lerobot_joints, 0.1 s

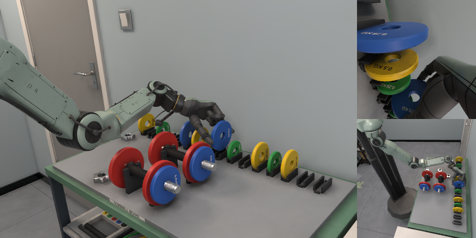R joints -48 34 63 -56 -67 2, 681 381 98, 47 -65 -59, 81 59 0, 66, tips 22 -2 149, 21 111 150, 8 54 76, -14 52 67. Torso joints 668. Base. Camera 387 -696 554, 13 93 -33, 98 -17 -8
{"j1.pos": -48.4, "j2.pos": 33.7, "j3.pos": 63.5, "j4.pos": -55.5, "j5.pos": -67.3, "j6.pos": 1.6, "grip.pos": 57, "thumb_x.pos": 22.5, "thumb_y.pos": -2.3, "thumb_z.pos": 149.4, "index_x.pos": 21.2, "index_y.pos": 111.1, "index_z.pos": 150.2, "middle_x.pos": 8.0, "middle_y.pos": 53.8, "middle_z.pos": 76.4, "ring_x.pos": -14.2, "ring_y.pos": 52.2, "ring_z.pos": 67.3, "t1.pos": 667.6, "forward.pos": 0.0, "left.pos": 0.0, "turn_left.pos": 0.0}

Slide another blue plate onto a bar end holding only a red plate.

{"j1.pos": -49.4, "j2.pos": 33.2, "j3.pos": 71.0, "j4.pos": -53.7, "j5.pos": -72.2, "j6.pos": -4.0, "grip.pos": 44, "thumb_x.pos": 21.9, "thumb_y.pos": 43.2, "thumb_z.pos": 147.0, "index_x.pos": 23.7, "index_y.pos": 64.9, "index_z.pos": 145.0, "middle_x.pos": 8.0, "middle_y.pos": 53.9, "middle_z.pos": 76.3, "ring_x.pos": -14.2, "ring_y.pos": 52.3, "ring_z.pos": 67.3, "t1.pos": 667.9, "forward.pos": 0.1, "left.pos": 0.0, "turn_left.pos": 0.0}
